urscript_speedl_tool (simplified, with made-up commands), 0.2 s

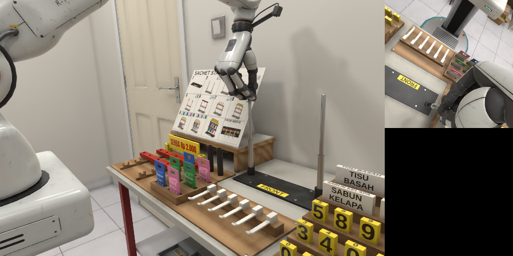R 176 107 873, 37 91 22, -77 42 -48, 0, tips 22 59 175, 33 68 176, 8 65 173, -15 61 80, -31 60 72. Base. Camera 376, -1 22 97, 100 7 0

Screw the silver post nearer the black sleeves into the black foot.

speedl(in_tool([0.000, -0.002, -0.001, 0.00, 0.00, 0.00]), a=5)
rq_move(255)
set_thumb([-0.007, -0.085, 0.037])
set_index([0.012, 0.062, 0.020])
set_middle([0.005, 0.057, 0.021])
set_ring([0.001, -0.004, 0.020])
set_little([0.002, -0.007, 0.015])
set_base([0.000, 0.000, 0.00])
